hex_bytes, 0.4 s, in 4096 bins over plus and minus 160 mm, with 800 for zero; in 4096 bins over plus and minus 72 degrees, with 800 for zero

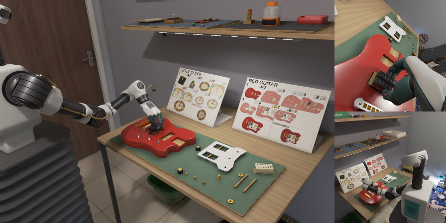R -111 634 1231, -1 100 -1, 72 0 -69, 33, tips 14 22 124, 23 70 125, 6 70 125, -10 43 56, -22 41 51. Base. Camera 1504, -3 41 91, 100 8 0

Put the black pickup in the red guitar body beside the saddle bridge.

8097F88237FB805807CE8800800800800800800800800800800800800800800800800800800
